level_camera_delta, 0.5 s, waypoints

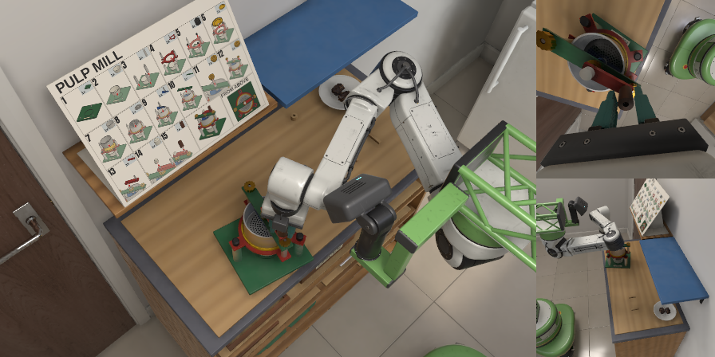R 37 1117 560, -3 100 3, 95 4 -31, 32. Base. Camera 1359, 0 85 53, 100 0 0

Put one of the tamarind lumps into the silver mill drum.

R502474501501500500504 B500500500
